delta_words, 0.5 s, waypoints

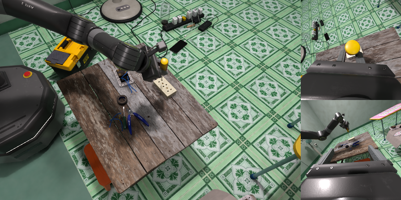R -389 522 40, 75 7 66, 60 34 -72, 110. L 46 545 482, 56 72 42, 25 33 -91, 27. Camera 1080, 0 85 53, 100 0 0

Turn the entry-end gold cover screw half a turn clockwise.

R tipaway 0 L right 5 up 2 away 48 tipnear 18 ccw 20 tipright 3 close 27
